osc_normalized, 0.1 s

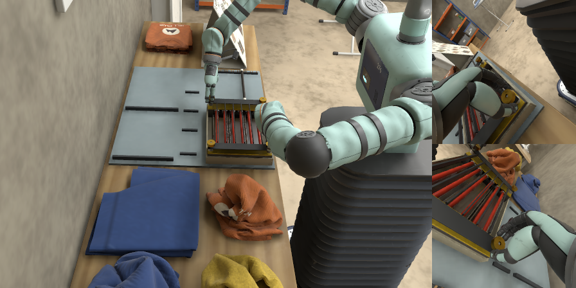R 526 -239 83, 1 0 -100, 19 98 0, 27, tips 11 18 105, 20 57 105, 5 57 105. L 347 1 80, 0 1 -100, 19 98 1, 25, tips 14 -21 104, 21 -58 105, 5 -59 105. Base. Camera 562 979 927, -4 -75 -66, -100 1 5

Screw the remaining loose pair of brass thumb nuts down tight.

[0.004, -0.008, 0.001, 0.002, 0.006, 0.263, 0.52, 0.000, 0.000, 0.000, 0.000, 0.000, 0.000, 0.000, 0.000, 0.000, -0.010, -0.009, -0.003, 0.006, 0.004, 0.264, 0.52, 0.000, 0.000, 0.000, 0.000, 0.000, 0.000, 0.000, 0.000, 0.000, 0.000, 0.000, 0.000]
